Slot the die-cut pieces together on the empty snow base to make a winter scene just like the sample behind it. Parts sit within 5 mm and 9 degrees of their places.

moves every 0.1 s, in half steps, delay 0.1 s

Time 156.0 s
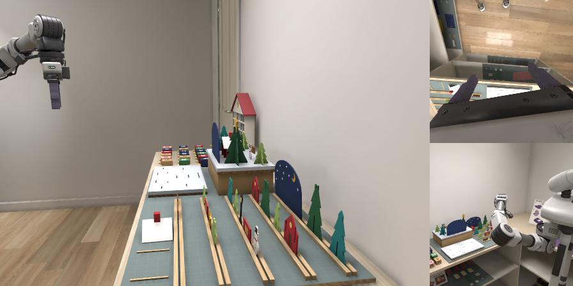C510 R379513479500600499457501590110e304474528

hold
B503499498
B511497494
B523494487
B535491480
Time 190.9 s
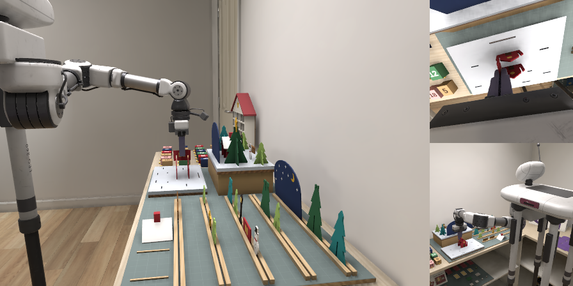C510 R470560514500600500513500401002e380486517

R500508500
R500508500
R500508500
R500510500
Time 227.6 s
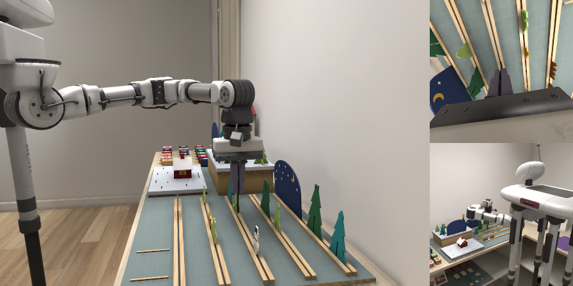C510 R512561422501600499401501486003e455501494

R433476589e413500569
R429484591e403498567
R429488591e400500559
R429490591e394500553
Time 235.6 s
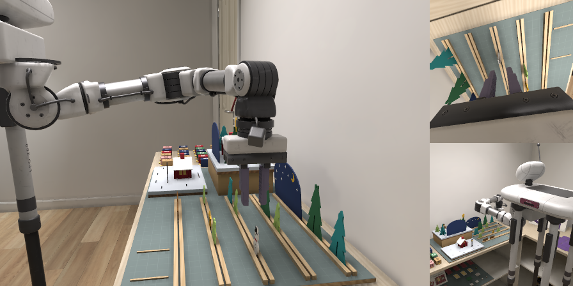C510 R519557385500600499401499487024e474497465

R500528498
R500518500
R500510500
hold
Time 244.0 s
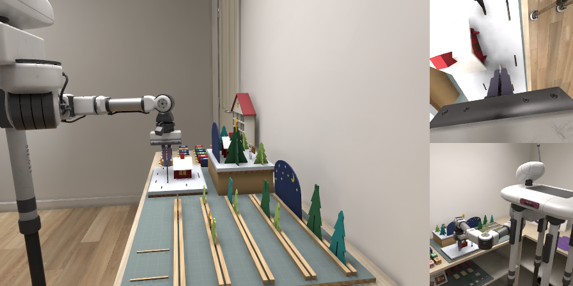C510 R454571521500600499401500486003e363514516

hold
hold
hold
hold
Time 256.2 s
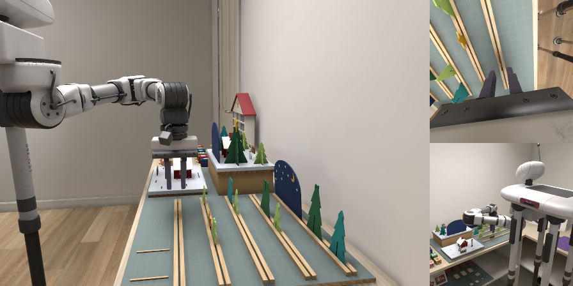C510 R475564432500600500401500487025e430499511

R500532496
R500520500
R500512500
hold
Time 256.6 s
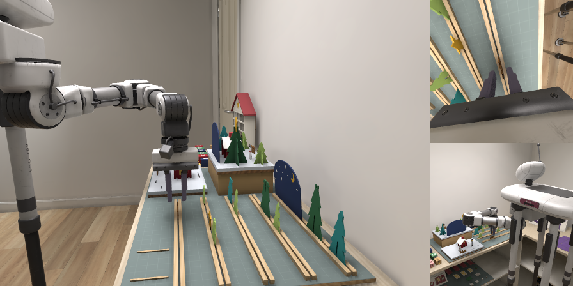C510 R475571431500600500401500487025e432503510

R500502500
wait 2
R500512502
R500524504
R502532502
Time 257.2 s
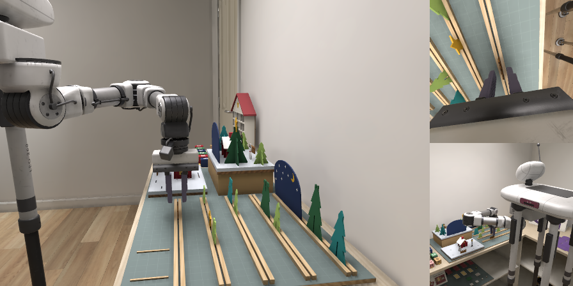C510 R475571431500600500401500487025e432504511

R502530500
R500524500
R498514500
hold
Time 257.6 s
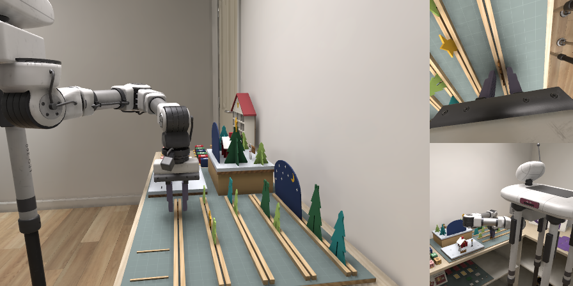C510 R475578431500600500401500487025e433507511

hold
R500500500500500500476
hold
hold
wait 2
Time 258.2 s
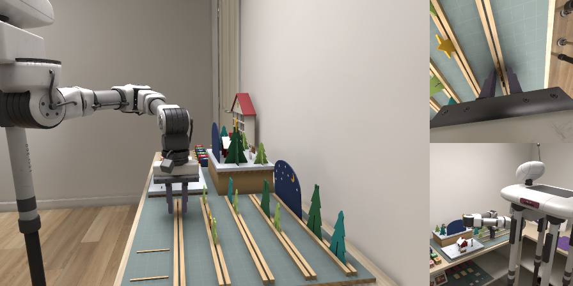C510 R475579431500600500401500487021e433507511

hold
hold
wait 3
R500484500e500500498
R500466502
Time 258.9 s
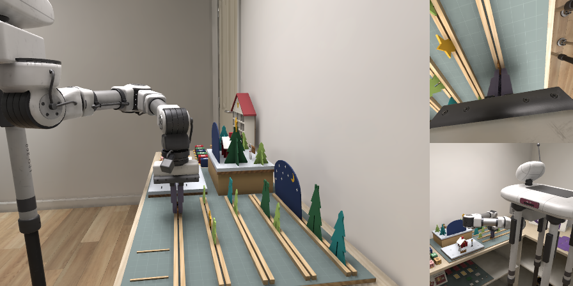C510 R475579431500600500401500487003e433507511

R492448518
R484442538
R473448566
R463462590
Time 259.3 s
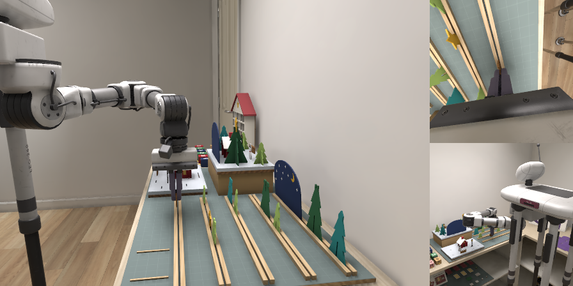C510 R474569435500600500401500487003e427503513

R457474602
R455480606
R455484606502500500500
R455486606e368504505
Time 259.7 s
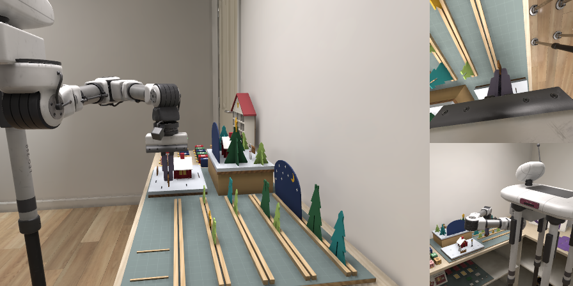C510 R466563454500600499401500487003e402500519

R453488606e374506495
R455490606e386510487
R457494604
R459504598
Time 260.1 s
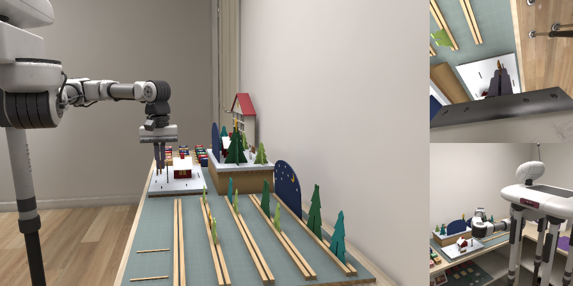C510 R456560476501600500401501487003e375501519

R467522580
R476536556
R488540530
R496538510
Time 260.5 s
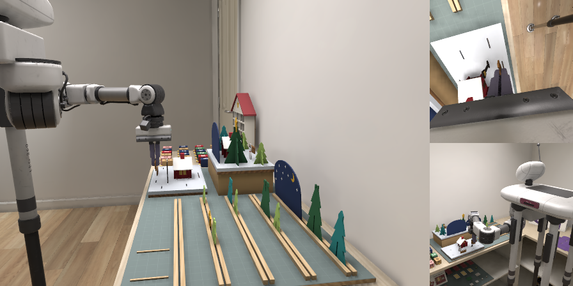C510 R449564493500600500401500487003e361504515

R500528500
R500518498
R500508500
R500506500
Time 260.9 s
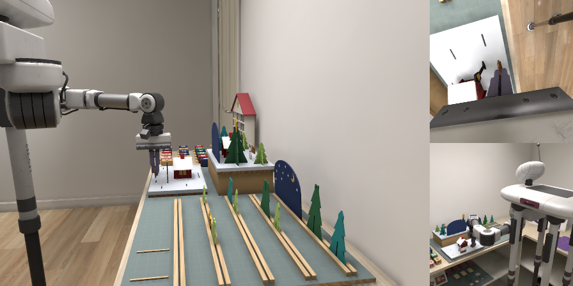C510 R449570494500600500401500487003e360507515

hold
hold
hold
R500502500
R500506500
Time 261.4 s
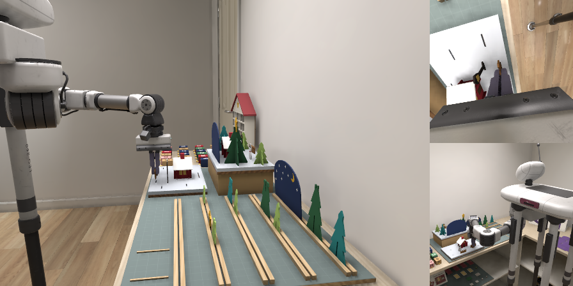C510 R449571494500600500401500487003e360507515

R500510500498500500500
R502510500
R500508500
R500508500
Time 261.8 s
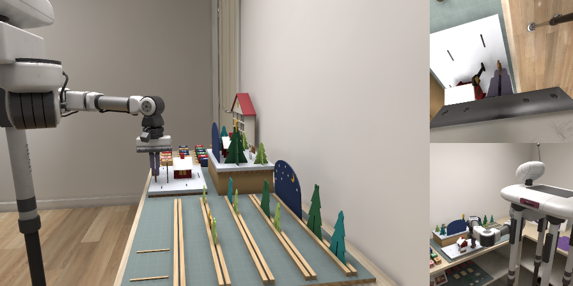C510 R449572494500600499401500487003e360508515

R500508500
R500506500
R500506500
R500506500
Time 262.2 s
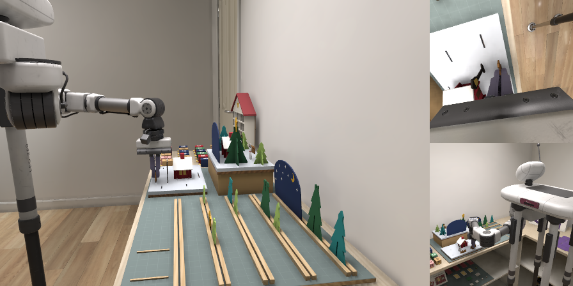C510 R449574494500600499401500487003e360509515

R500508500
R500508500
R500508500
R500506500
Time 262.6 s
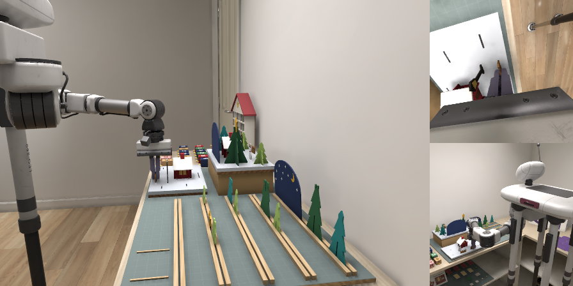C510 R449575494500600499401500487003e360510515

R500504500
hold
R500502500
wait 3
R500500500500500500522
hold
hold
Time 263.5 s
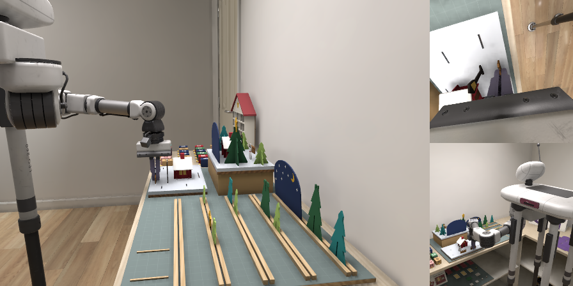C510 R449576494500600500401500487003e360510515

hold
hold
hold
hold
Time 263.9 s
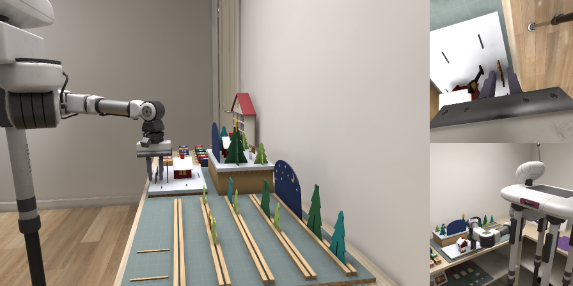C510 R449576494500600499401500487025e360510515

hold
R500484500
R500464500
R500436500
R500420500
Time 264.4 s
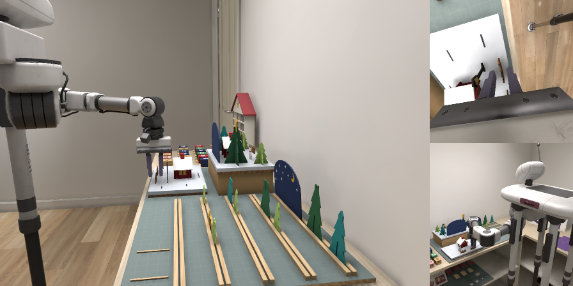C510 R449573494501600499401501487025e360508515

R506416494e508462500
R514424486e520468504
R536444468
R558464448
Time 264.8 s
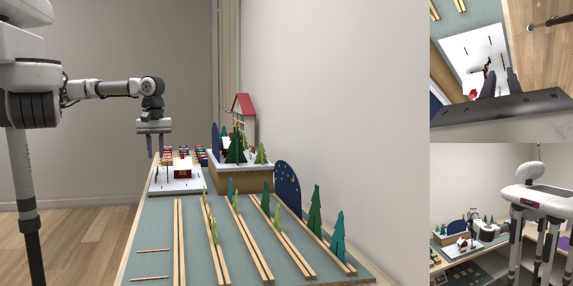C510 R451555492501600500401501487025e362501515

R575484431
R581496423
R585502421500500500500
R585504421
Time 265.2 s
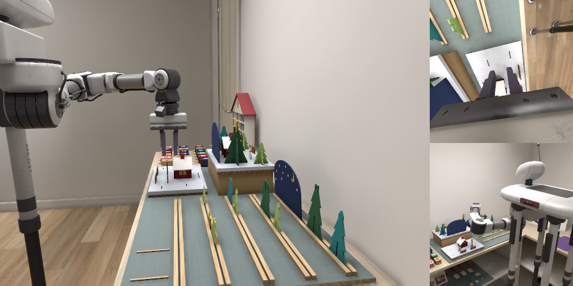C510 R466552478500600500401500487025e381496519

R583508421
R581514421
R577524427
R567534437
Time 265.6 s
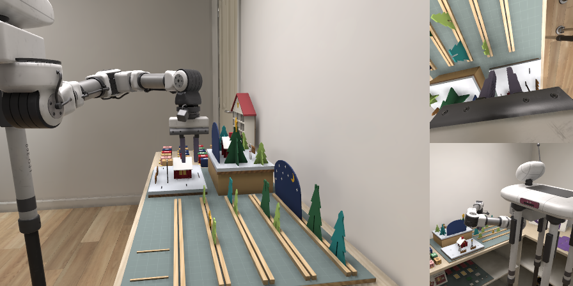C510 R481553464500600500401500487025e408494518

R544546460
R522552480
R506544494
R502530498
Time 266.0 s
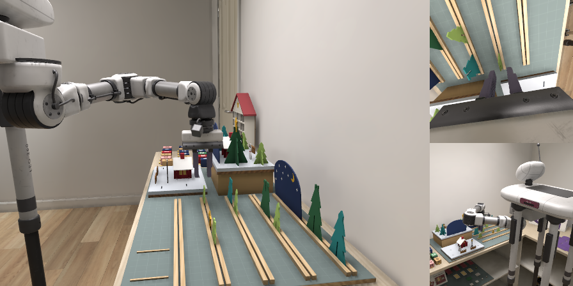C510 R491563455500600500401500487025e422497514

R500518500
R500512500
hold
hold
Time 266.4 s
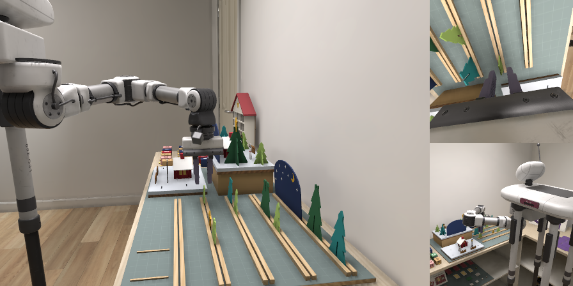C510 R491567455500600500401500487025e423500514

hold
R500510500
R500524500
R500536500
R500540500
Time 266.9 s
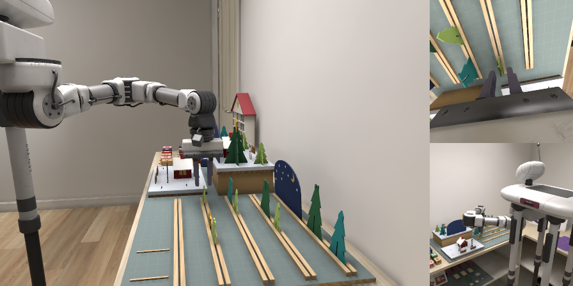C510 R491569455500600500401500487025e423501514

R500530500
R500516500
hold
R500502500
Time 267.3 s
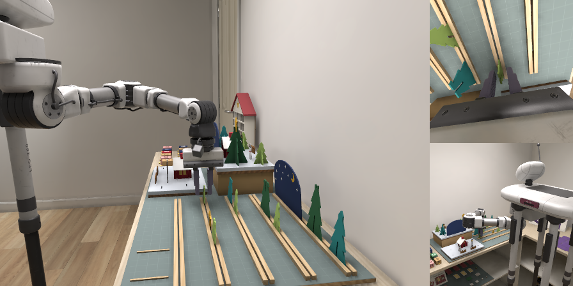C510 R491575454500600500401500487025e424504514

R500500500502500500476
hold
R500500500500500500500
hold
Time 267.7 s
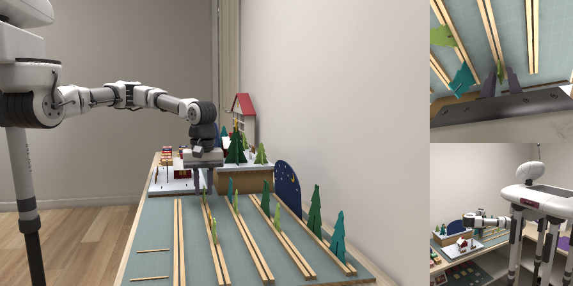C510 R491575454500600500401500487025e424503514

hold
hold
hold
hold
R500484500
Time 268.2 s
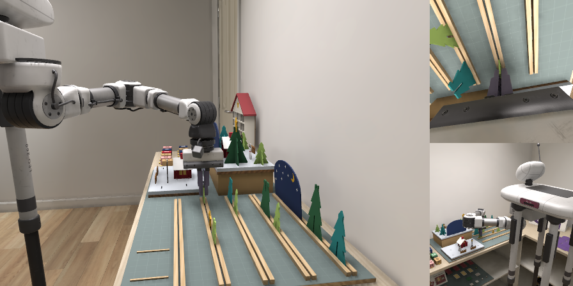C510 R491575454500600500401500487003e424504514

R498466502
R486446510
R468440522
R444444538
